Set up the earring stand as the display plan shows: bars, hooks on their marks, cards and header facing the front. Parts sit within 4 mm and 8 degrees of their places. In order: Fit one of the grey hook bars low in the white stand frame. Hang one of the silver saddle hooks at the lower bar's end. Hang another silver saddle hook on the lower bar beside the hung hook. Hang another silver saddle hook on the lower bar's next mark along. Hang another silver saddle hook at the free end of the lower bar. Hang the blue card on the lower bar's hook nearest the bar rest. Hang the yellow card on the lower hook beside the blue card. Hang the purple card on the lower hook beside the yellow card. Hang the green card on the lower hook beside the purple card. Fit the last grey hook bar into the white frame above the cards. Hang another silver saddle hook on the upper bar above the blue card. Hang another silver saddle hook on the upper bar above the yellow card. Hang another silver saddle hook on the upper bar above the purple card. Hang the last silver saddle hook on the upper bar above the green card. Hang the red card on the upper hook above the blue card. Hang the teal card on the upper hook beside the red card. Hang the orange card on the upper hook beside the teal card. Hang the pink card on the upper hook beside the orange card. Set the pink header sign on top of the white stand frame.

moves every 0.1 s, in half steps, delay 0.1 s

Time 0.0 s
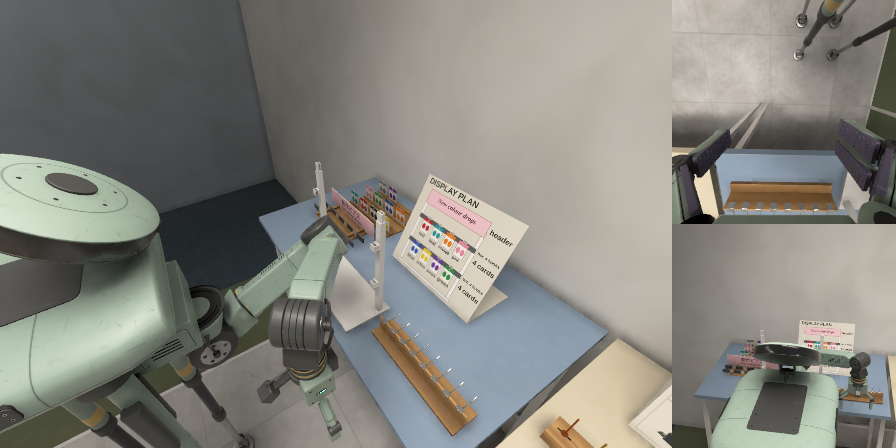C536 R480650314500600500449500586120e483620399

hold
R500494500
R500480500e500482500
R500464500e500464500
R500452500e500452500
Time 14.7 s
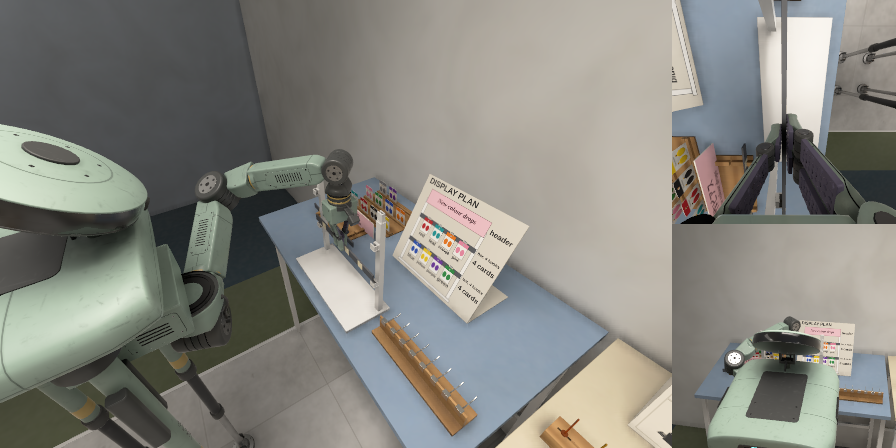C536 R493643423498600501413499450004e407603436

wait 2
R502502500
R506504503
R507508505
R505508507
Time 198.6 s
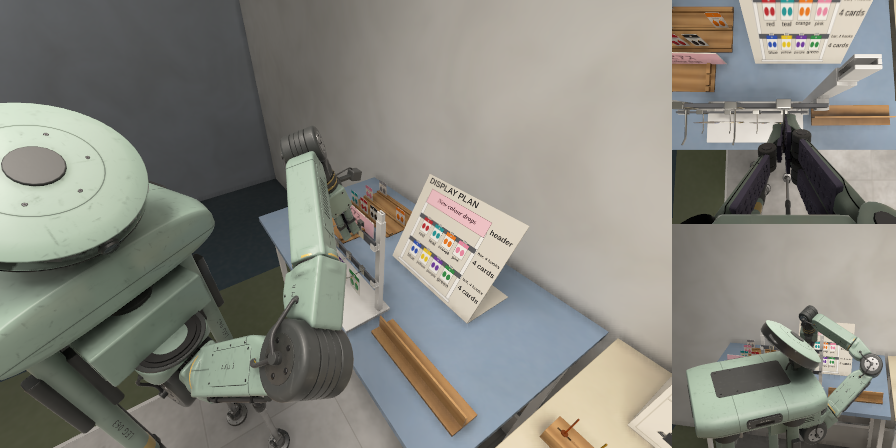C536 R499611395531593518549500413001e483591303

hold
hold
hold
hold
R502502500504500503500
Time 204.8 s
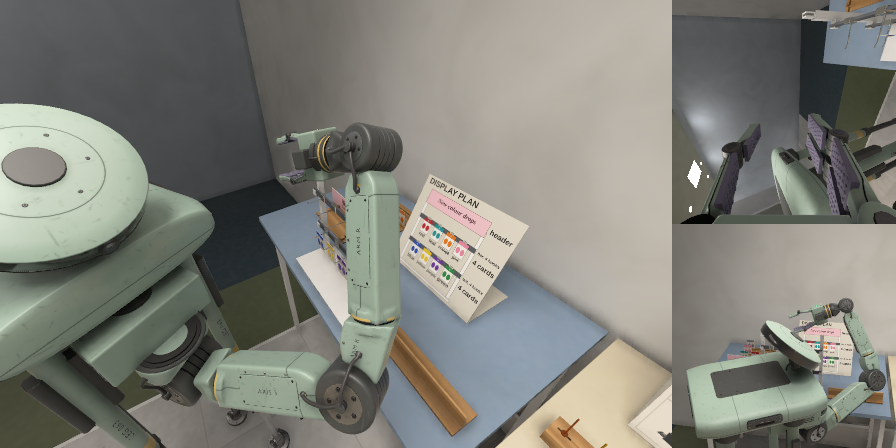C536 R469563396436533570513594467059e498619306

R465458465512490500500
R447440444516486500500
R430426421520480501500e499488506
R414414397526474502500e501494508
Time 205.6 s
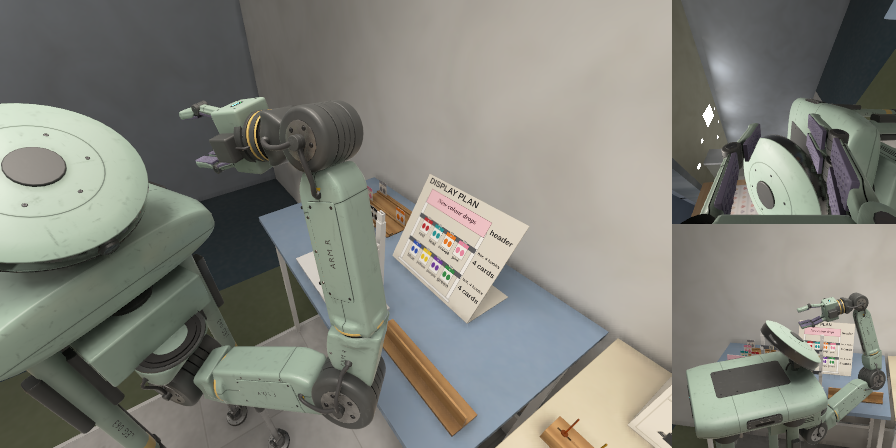C536 R441536360417515554519598501059e497615307

R398466276535450493500e499490508
R407492261534448489500e497488506
R422518255532446486500e499492506
R440546253531446484500e499492508
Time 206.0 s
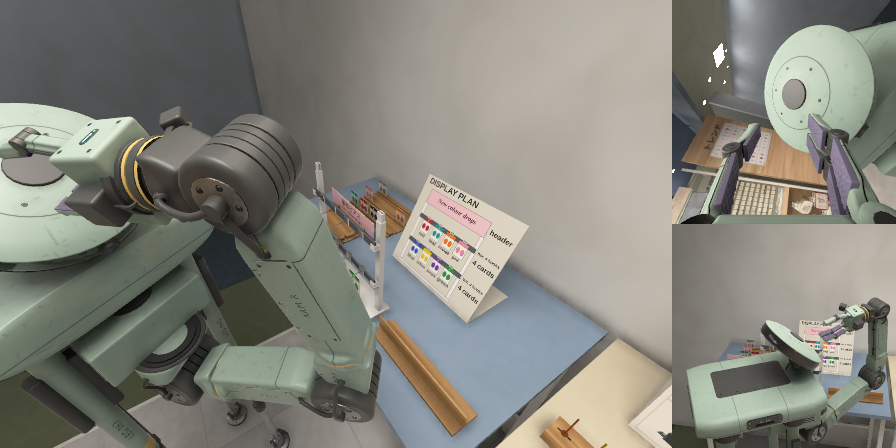C536 R419531307404512524519592534059e496612306

R460570268529448482500e501494510
R478588283527452480500e501494510
R494600301525454479500e501494510
R507608321523458477500e501496510
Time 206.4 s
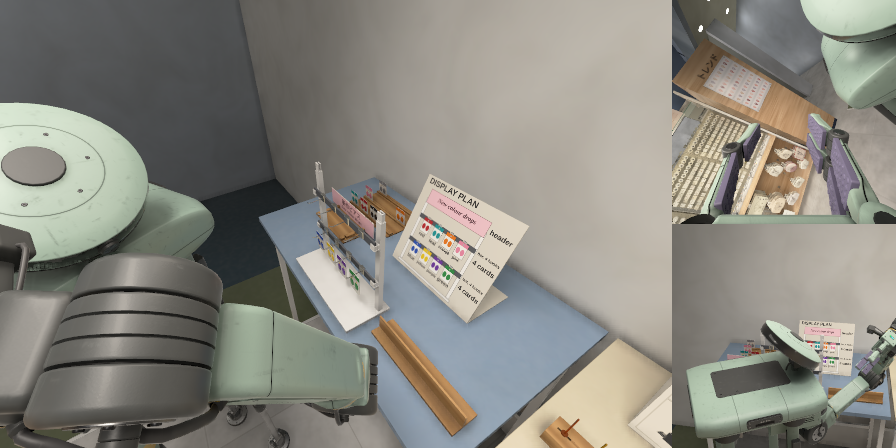C536 R413548262403523496517581557059e495611306

R519606353519464478500e501496510
R525596382515470480500e501494510
R525584411512476484500e501494508
R522568432510480485500
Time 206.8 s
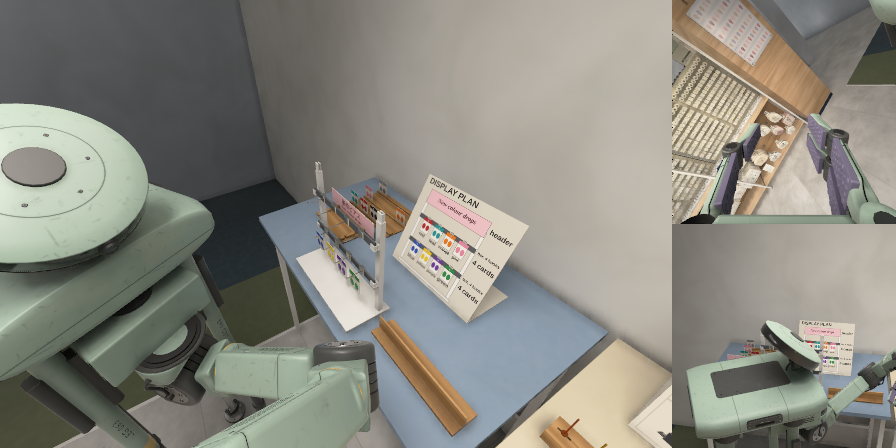C536 R416566239409536481514572568059e495611307

R516546458507486491500
R509524479503492494500
hold
hold
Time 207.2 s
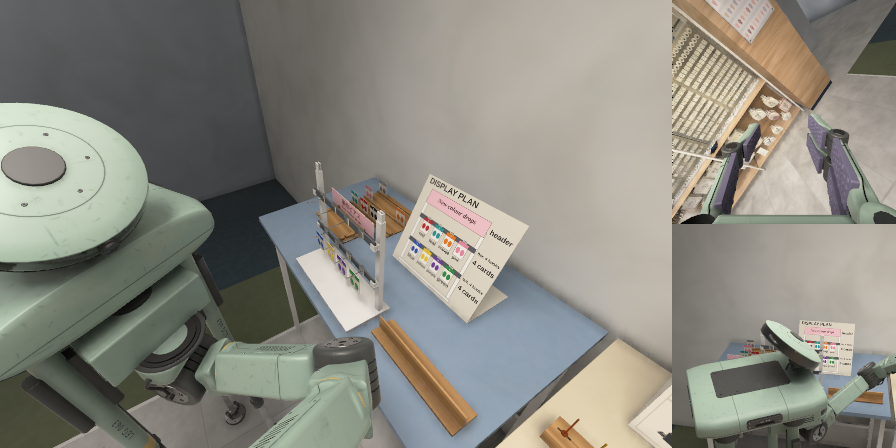C536 R419574231412542476513568572059e496611308

hold
B498501502
B494501508
B488502518
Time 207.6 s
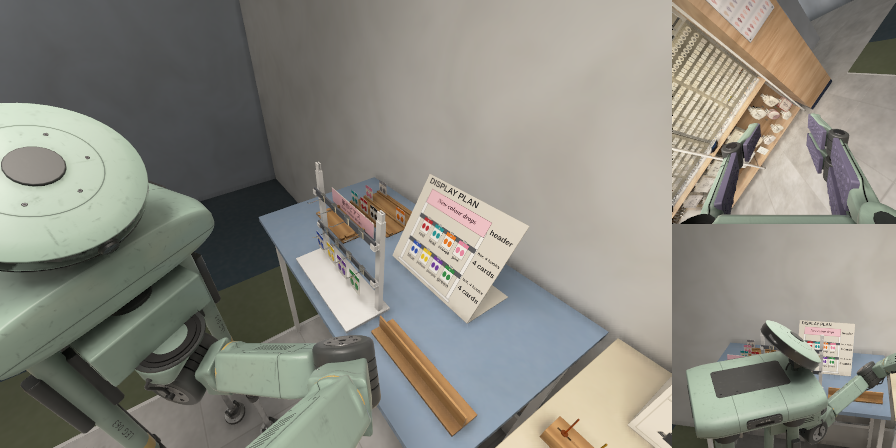C536 R420575232413542475512568572059e495610309

B482503530
B476505540
B469505551
B464506558
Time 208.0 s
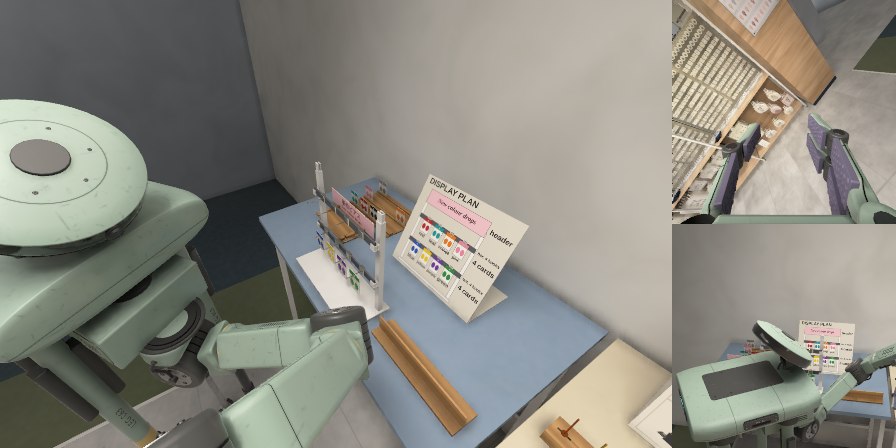C536 R425574242415542468506568573059e494610323

B459506566
B455507571
B453507575
B450507581
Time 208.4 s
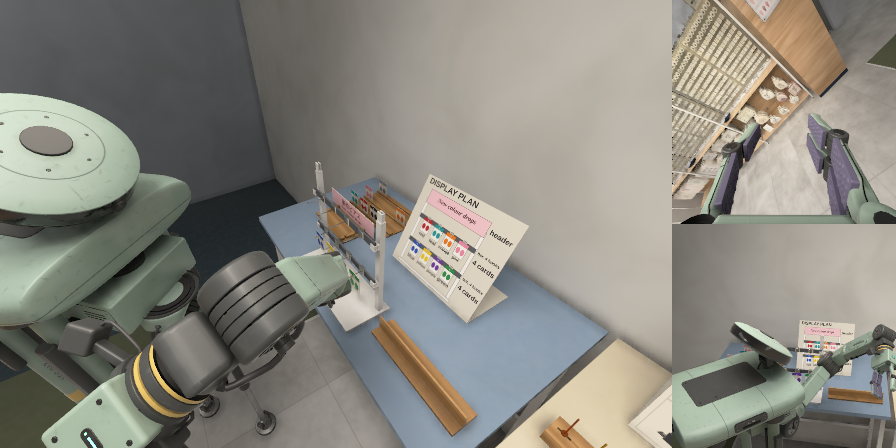C536 R432574266423542452492568573059e485610356

B449506583
B448506583
B449507582
B452507577
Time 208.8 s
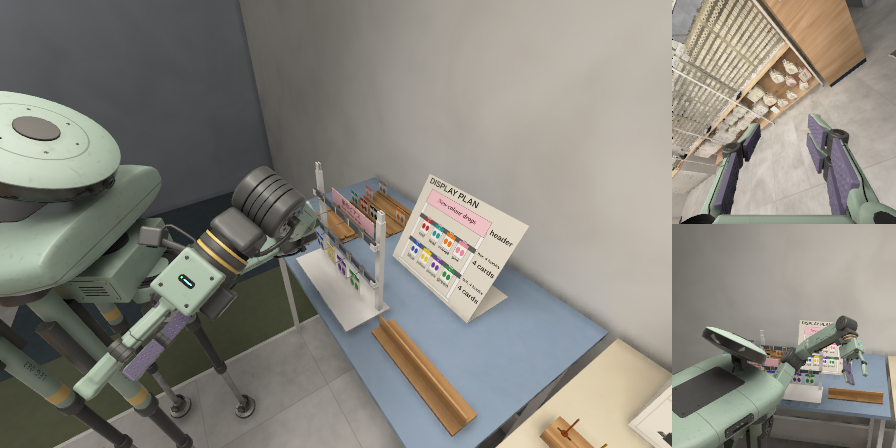C536 R434574300438542434473568568059e459610405

B455506573
B458506567
B461506562
B467505554
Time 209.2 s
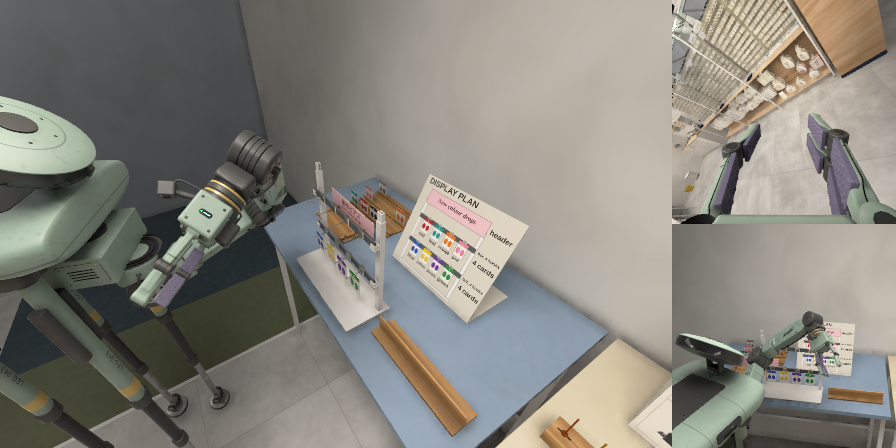C536 R430574325452542423460568561059e434610433

B473504544
B479504534
B486503524
B492502513
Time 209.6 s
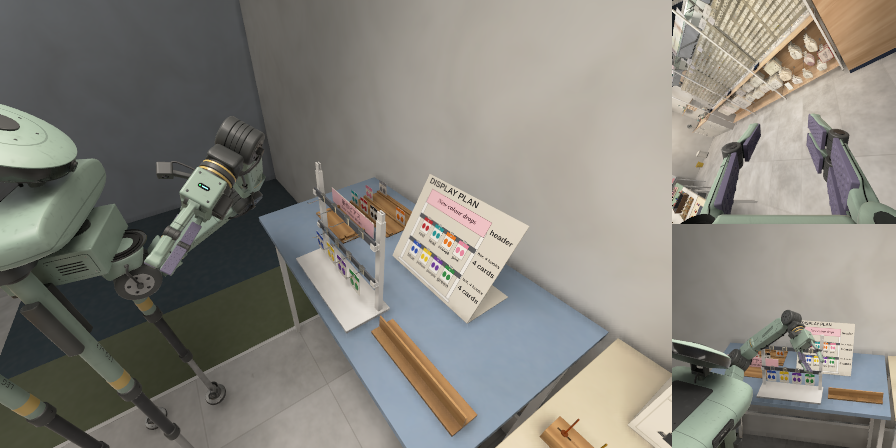C536 R425574338461542418454568557059e418610446

B502501504
B516503500
B532506500
B546508500
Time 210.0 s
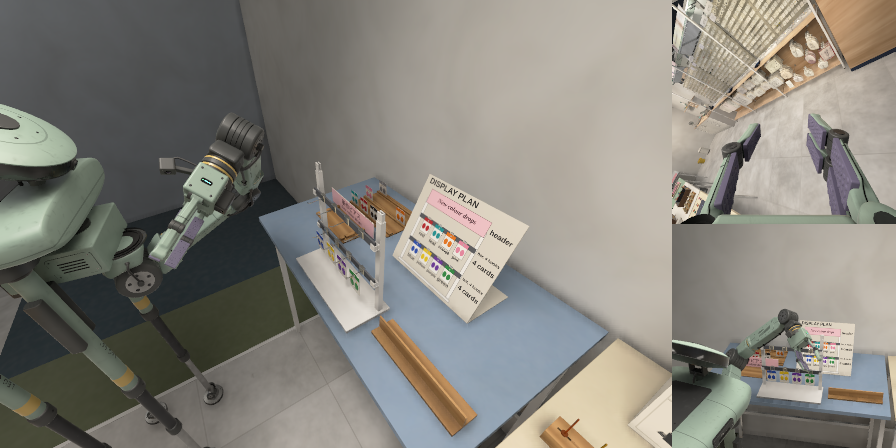C536 R430574341462542418454568557059e422610450

B551509500
B548508500
B538507500
B522504500
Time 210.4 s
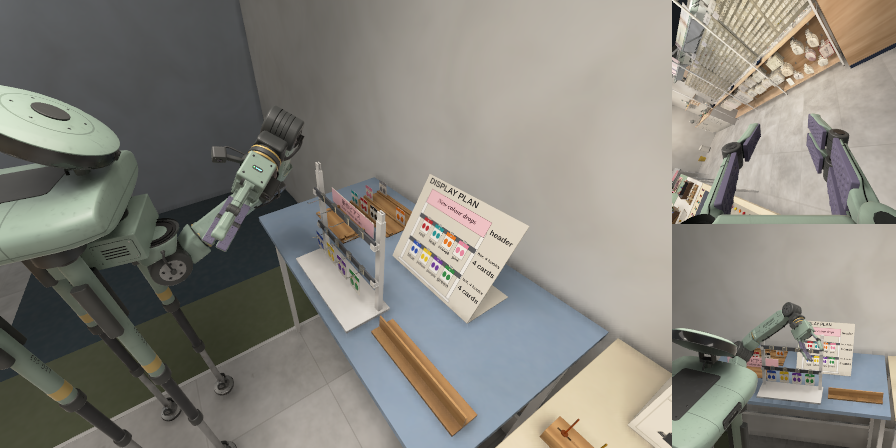C536 R447574351461542418454568557059e436610458

hold
hold
hold
hold
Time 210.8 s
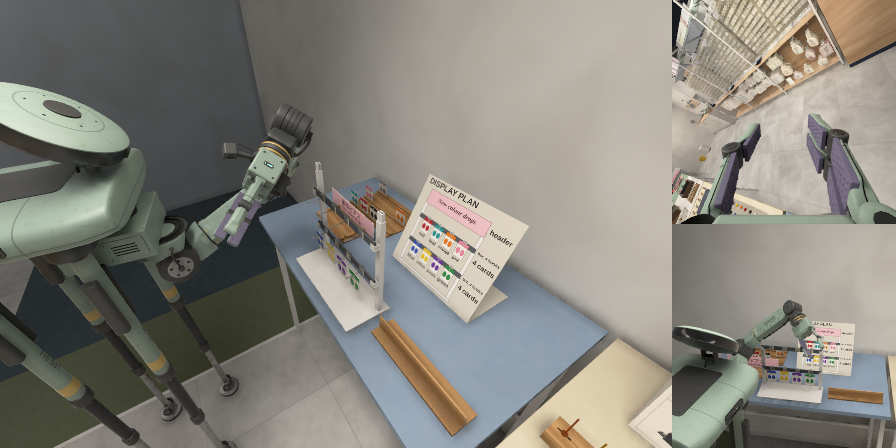C536 R449574352461542418454568557059e441610460

hold
hold
hold
R502506512
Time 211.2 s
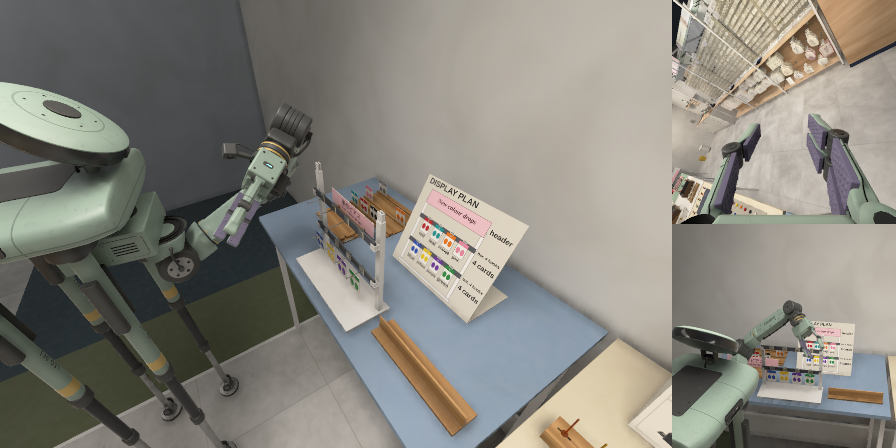C536 R449574352461542418454568557059e441610460

R504514527
R505528553505498497500
R504540571509498493500
R502550589514496490500
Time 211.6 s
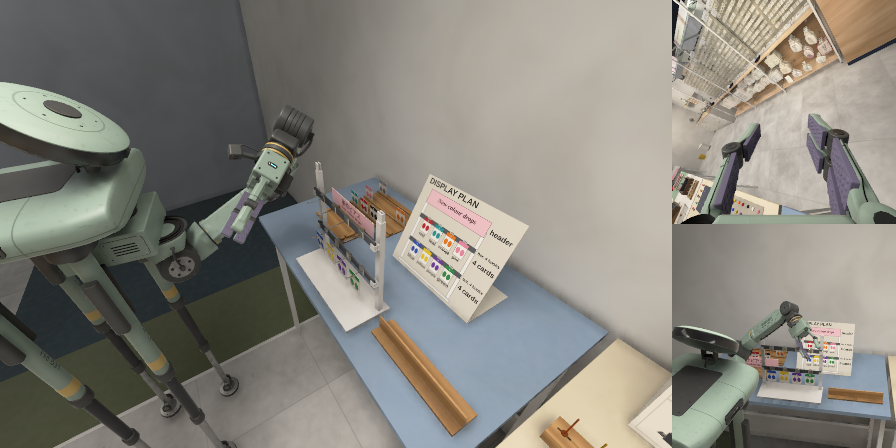C536 R450580362463545419455568558059e438615467

R501552595518494486500e453516560
R500556597523494483500e445508559
R498556597525494483500
R501556595525492483500
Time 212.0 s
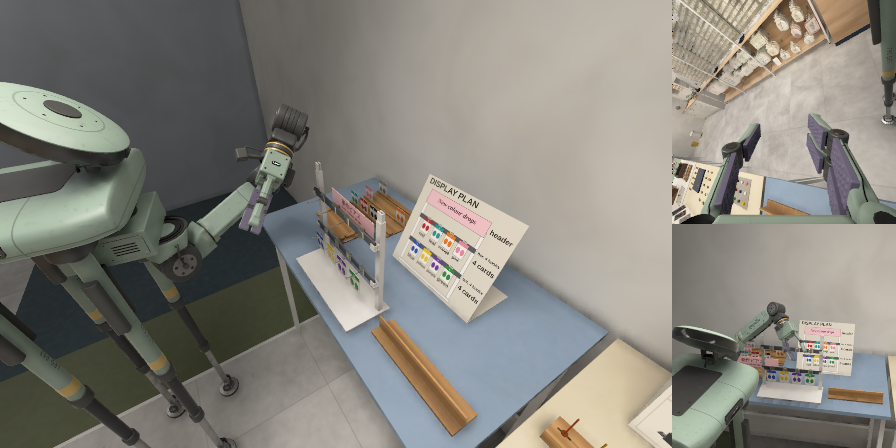C536 R450591381472559424459564565059e428618479

R503554595527492482500
R505552596527492480500e446504541
R506552598527492482500e444506539
R510554600527492482500e440506538
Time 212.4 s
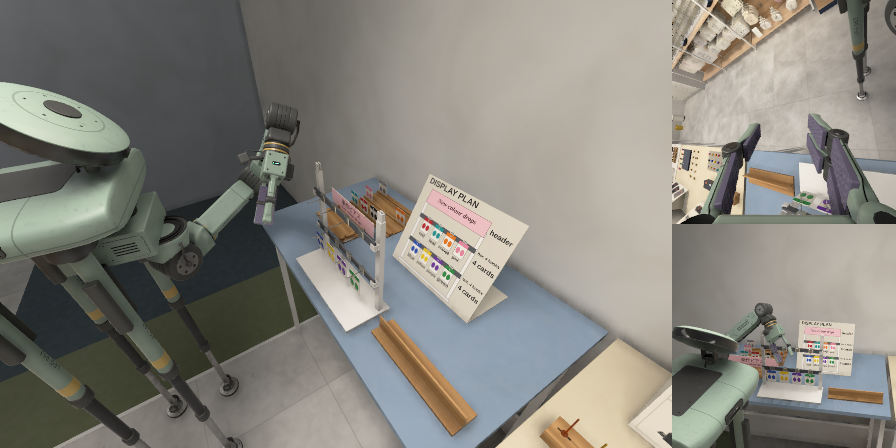C536 R451600399484573433462558572059e420620486

R512552599529492482500e422488537
R515550597529492482500e402468535
R515550597527492482500e395464530
R517546593525494483500e412478522
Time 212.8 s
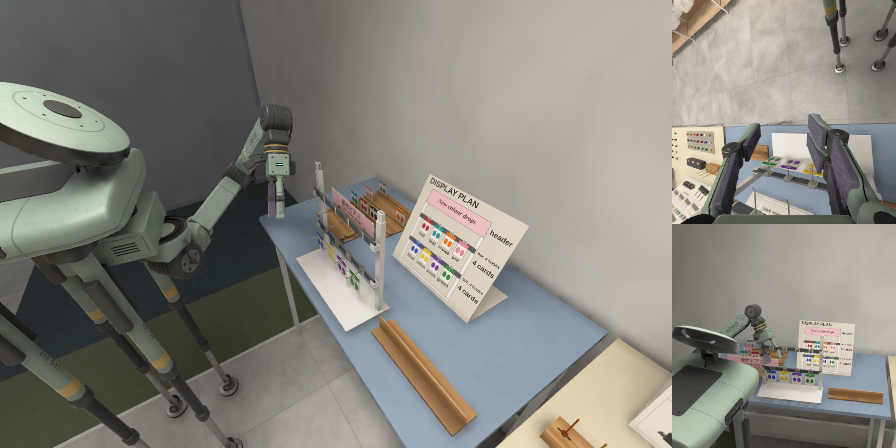C536 R454612421500586449465548581059e399617495

R516542587522494485500e423480515
R511532566518494490500e436478507
R506520541511496493500e459484502
R503510519
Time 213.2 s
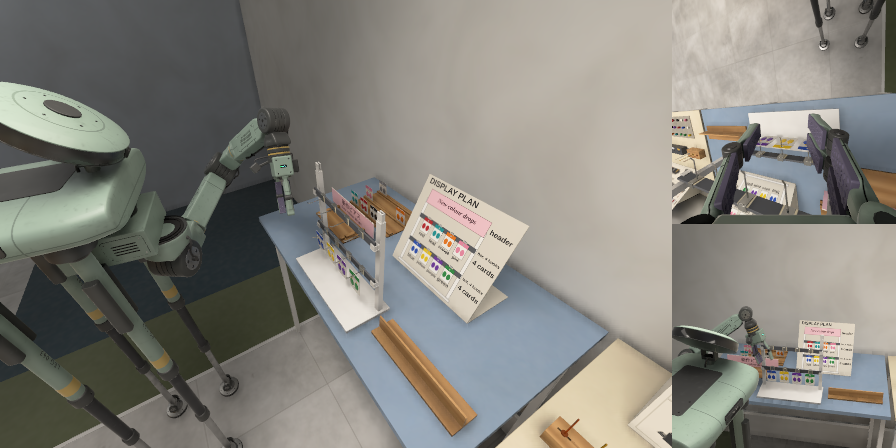C536 R456619435508591460465541584059e386614497

hold
hold
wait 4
R500500498
hold
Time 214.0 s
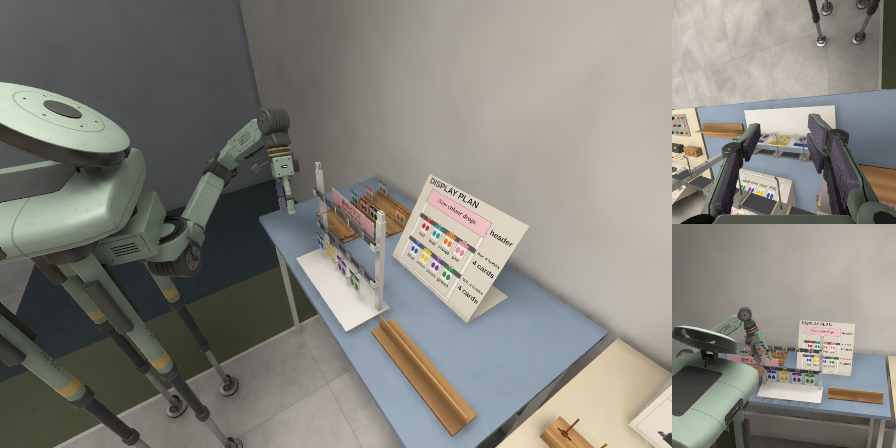C536 R456620436509591460465540585059e385614497

hold
hold
R500506512
R500514528502498498500
R500528555507498495500e470518510
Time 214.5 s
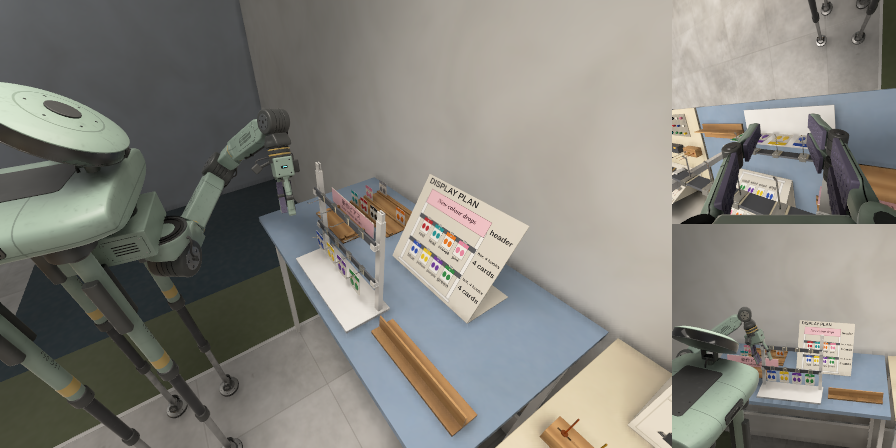C536 R456620437509591460465540585059e385614497

R502538575511496491500e447502507
R505544592518494490500e437500505
R510546602522492487500e443510506
R518546603526492486500e456522508
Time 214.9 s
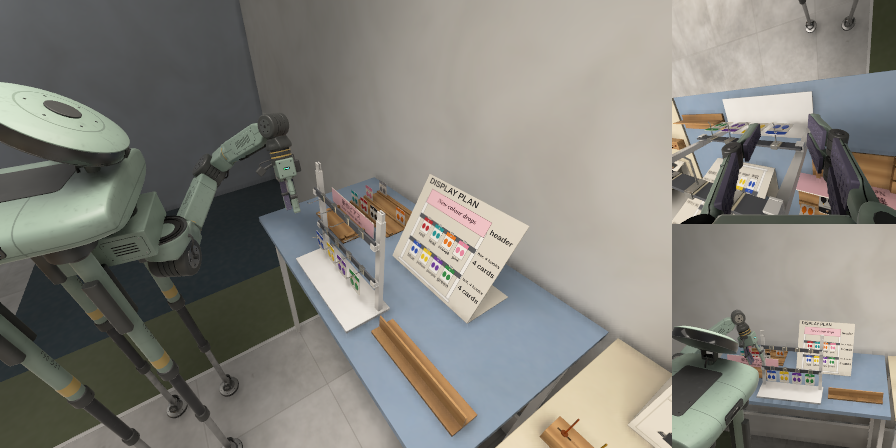C536 R457628453515594470465534587059e376616499

R528544599527492484500e471520506
R543540593527490484500
R556540591525490483500
R567538582525490483500
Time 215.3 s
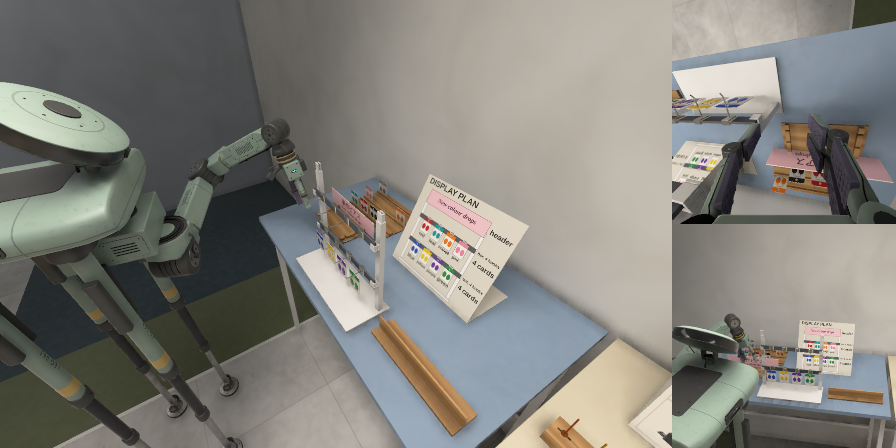C536 R465638475528595489462521590059e370621501

R578538576525490483500
R586534567525490483500
R592532563523490481500
R590530563523490481500
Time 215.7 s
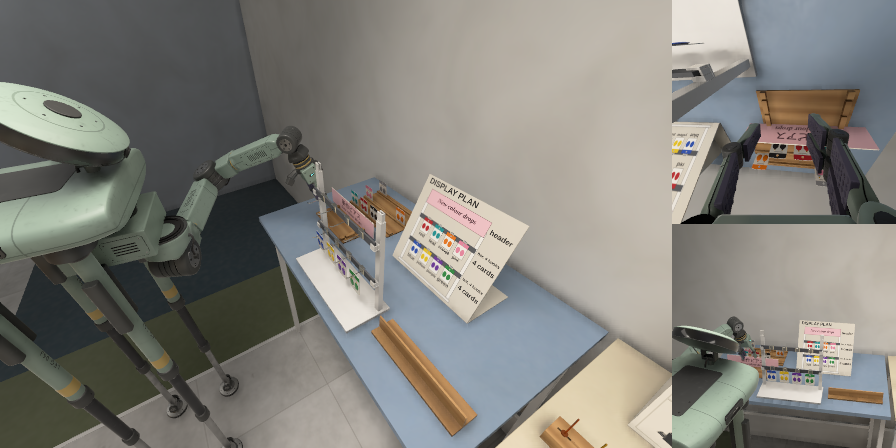C536 R481646490539592506458511590059e375624501

R592530565523488481500
R586530565523490483500
R586534567523490483500
R576542561518492484500
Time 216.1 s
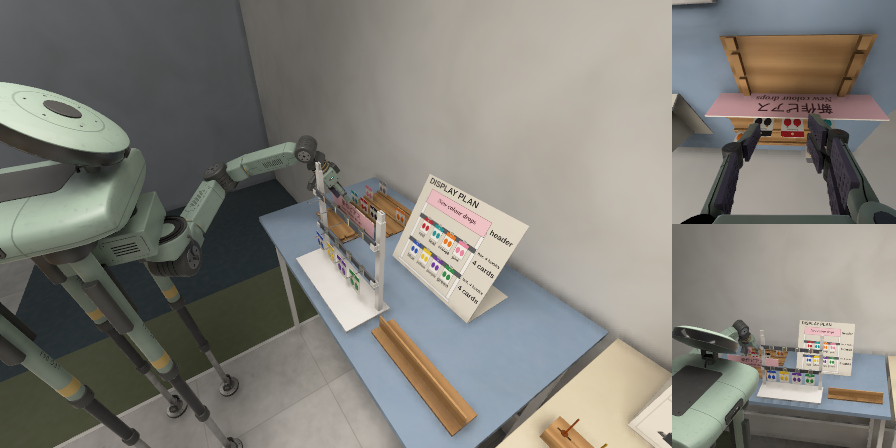C536 R499653504547585523453502588059e384626501

R564548547512494488500
R548546533507498493500
R530532516
R514514504
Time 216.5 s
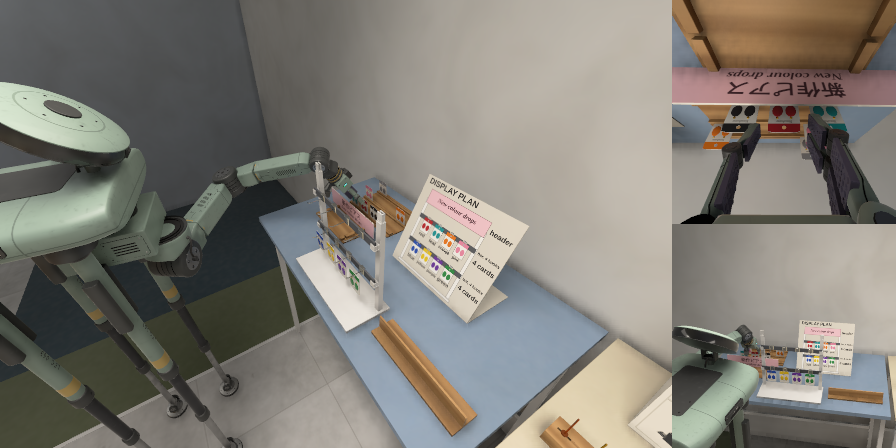C536 R509661512551581529451500587059e390630501

R504506501
hold
hold
hold
R506508503
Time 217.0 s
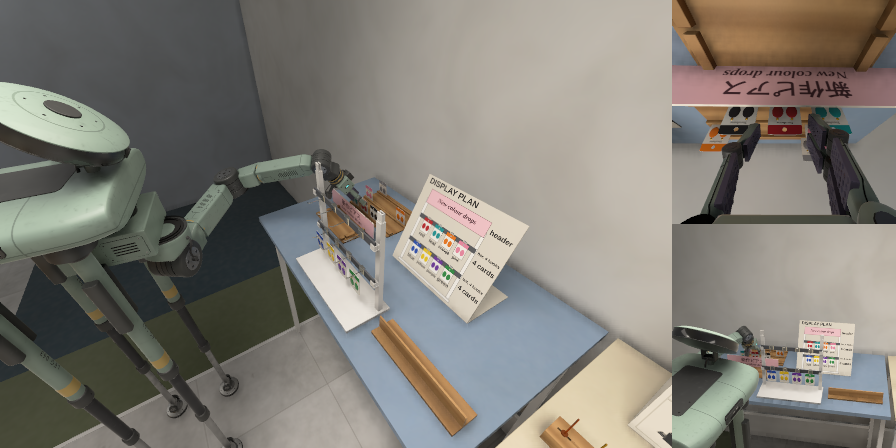C536 R509662512551581529451500587059e390631501

R511520508500498498500
R520532513
R524538516500500498500
R522536513
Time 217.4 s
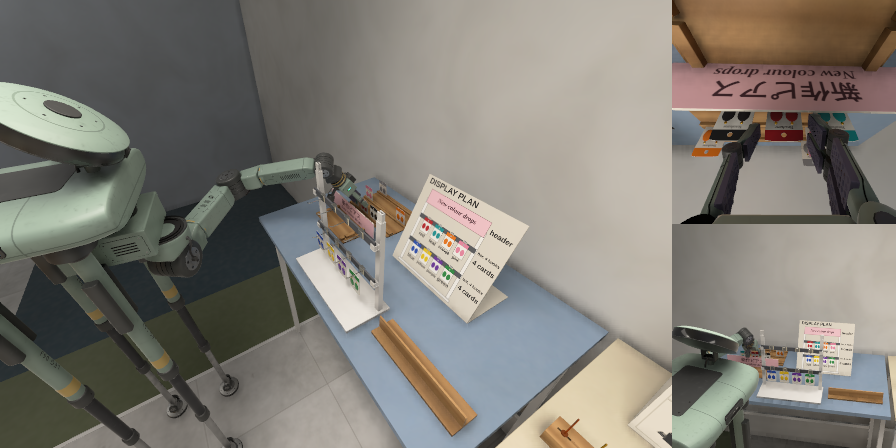C536 R512666514552580529450500587059e391633501

R517528510
R509512505
hold
hold
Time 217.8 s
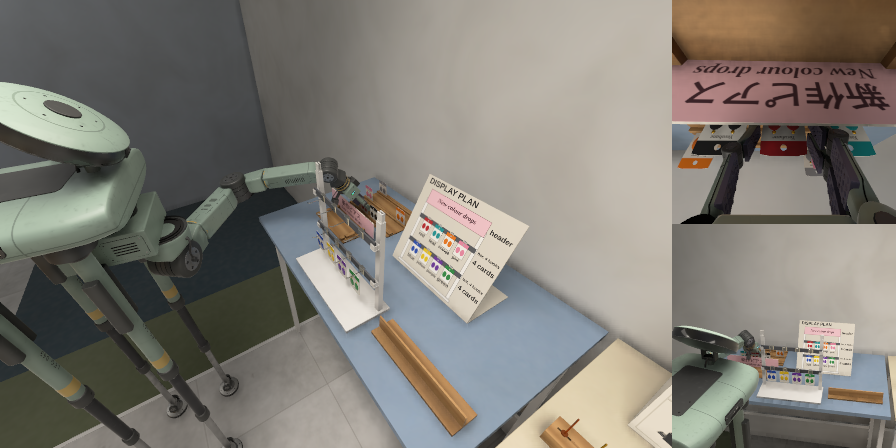C536 R515671515552580529451500587059e394636500

R500500500500500500486
hold
hold
hold
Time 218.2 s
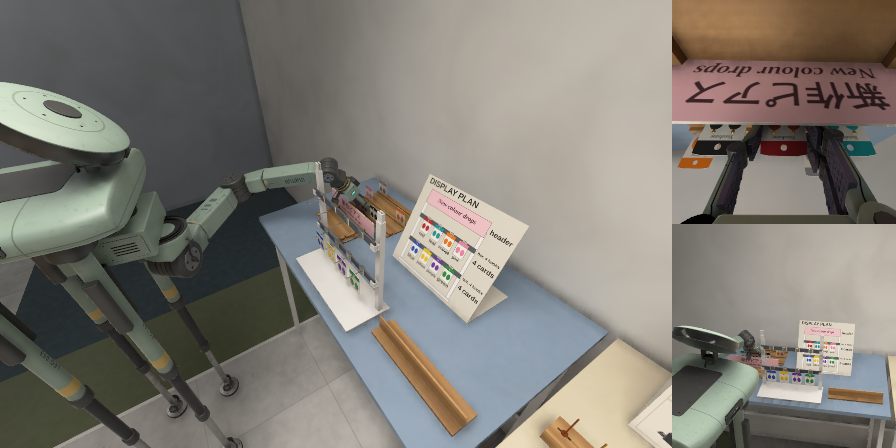C536 R515671515552580529451500587051e394636500

hold
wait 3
R500488500
R498470498
R496444497
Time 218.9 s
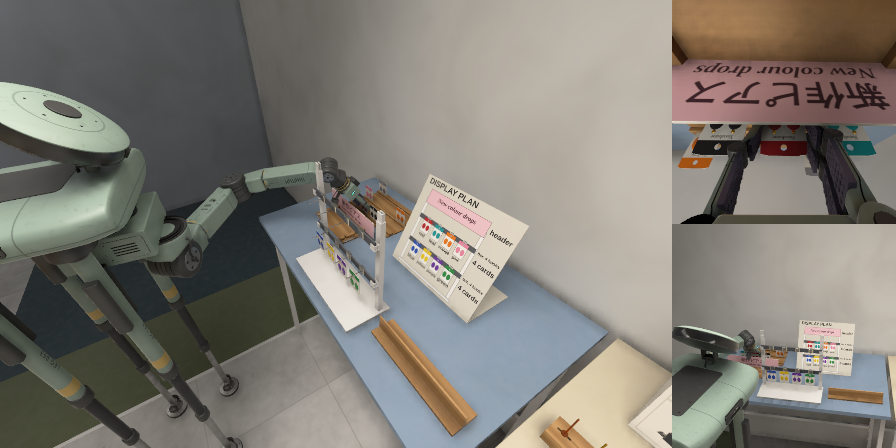C536 R515671515552580529451500587051e394635500

R492426497
R483420490e492466497
R467426477
R445434462
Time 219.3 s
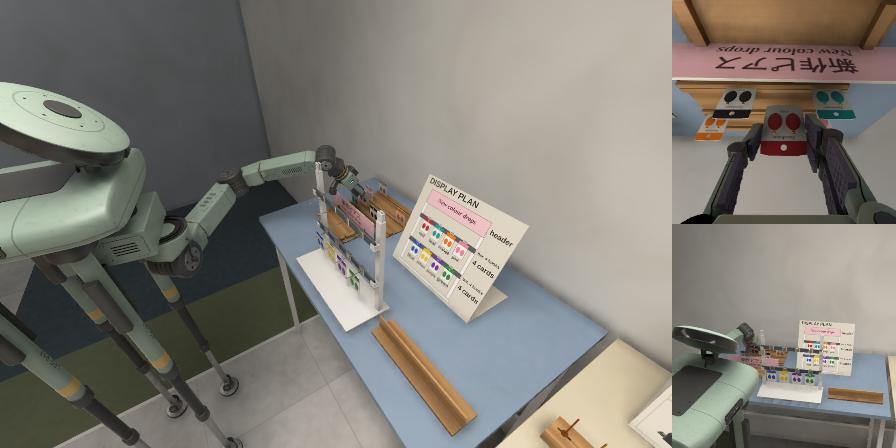C536 R513655514552580529451500587051e392627499

R428442451500500502500
R417452444
R414462439499500504500
R412470437499500506500
